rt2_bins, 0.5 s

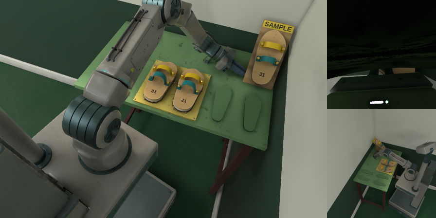R 695 -228 14, 15 -91 -39, 99 16 1, 14. Base. Camera -94 -294 700, 50 29 -82, 55 -84 3

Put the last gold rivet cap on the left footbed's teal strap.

0 129 123 128 128 128 128 223 128 128 128
